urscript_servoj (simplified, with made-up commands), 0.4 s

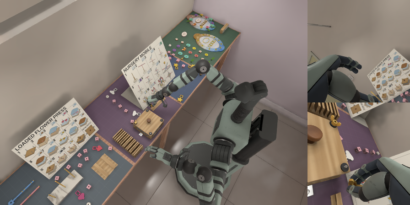R joints 125 5 29 93 19 3 -19, 590 -64 88, 0 0 -100, 95 31 0, 8, tips 14 27 105, 19 48 105, 5 48 105, -8 35 50. L joints 156 101 83 139 73 15 -54, 421 370 386, 71 0 -71, -71 -1 -71, 63, tips 12 -1 105, 20 -77 105, 5 -77 106, -8 -34 55. Torso joints 669. Base. Camera 324 703 1407, 17 -51 -84, -93 -37 4
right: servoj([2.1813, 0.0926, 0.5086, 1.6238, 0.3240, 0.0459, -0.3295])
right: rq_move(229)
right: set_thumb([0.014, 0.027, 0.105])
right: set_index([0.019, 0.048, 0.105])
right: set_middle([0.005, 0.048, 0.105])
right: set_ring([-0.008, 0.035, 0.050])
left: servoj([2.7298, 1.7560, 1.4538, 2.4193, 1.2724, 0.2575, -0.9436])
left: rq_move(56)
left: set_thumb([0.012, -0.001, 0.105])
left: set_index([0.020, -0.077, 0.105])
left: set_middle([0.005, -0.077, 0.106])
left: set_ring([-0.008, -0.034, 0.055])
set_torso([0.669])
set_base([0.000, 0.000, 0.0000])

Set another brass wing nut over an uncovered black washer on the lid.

right: servoj([2.1308, -0.0199, 0.5557, 1.4752, 0.3919, -0.0115, -0.2399])
right: rq_move(255)
right: set_thumb([0.013, 0.033, 0.103])
right: set_index([0.020, 0.046, 0.105])
right: set_middle([0.005, 0.044, 0.104])
left: servoj([2.7306, 1.7530, 1.4549, 2.4223, 1.2742, 0.2579, -0.9385])
left: rq_move(55)
left: set_thumb([0.013, -0.001, 0.105])
left: set_index([0.020, -0.076, 0.105])
left: set_ring([-0.008, -0.034, 0.056])
set_base([0.000, 0.000, -0.0003])
